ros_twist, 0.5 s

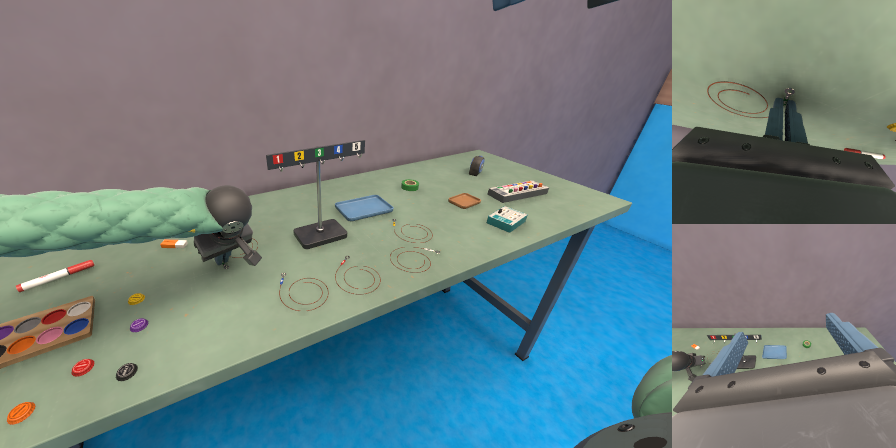R 495 -540 1377, 98 -6 -21, 0 -97 26, 110. L 787 -70 865, 50 13 -85, -25 97 0, 5. Camera 139 -46 1319, 76 -39 -52, -46 -89 0

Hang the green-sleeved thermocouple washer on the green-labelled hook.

right_twist: {linear: {x: 0.002, y: -0.001, z: -0.001}, angular: {x: 0.00, y: 0.00, z: 0.00}}
right_gripper: {position: 0.110}
left_twist: {linear: {x: -0.004, y: -0.001, z: 0.035}, angular: {x: 0.00, y: 0.00, z: 0.00}}
left_gripper: {position: 0.000}
